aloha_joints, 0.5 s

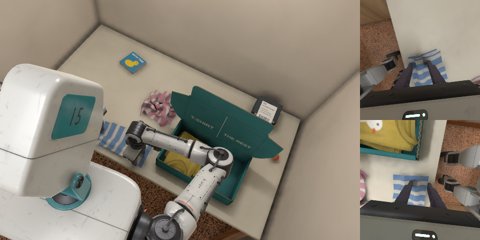R joints 71 21 -97 107 69 -82 8, 358 -39 27, 0 0 -100, -98 18 0, 50. L joints 70 43 -93 110 70 -79 -31, 396 172 27, 0 0 -100, 98 -18 0, 50. Torso joints 405. Base. Camera -27 -229 1179, 47 6 -88, 32 -94 11
[1.225, 0.757, -1.630, 1.926, 1.228, -1.387, -0.539, 0.39, 1.244, 0.371, -1.691, 1.869, 1.203, -1.439, 0.148, 0.39, 0.405, 0.000, 0.000, 0.000]

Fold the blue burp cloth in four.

[1.272, 0.753, -1.569, 1.961, 1.292, -1.468, -0.379, 0.39, 1.323, 0.364, -1.639, 1.828, 1.303, -1.479, -0.061, 0.39, 0.405, 0.000, 0.000, 0.000]
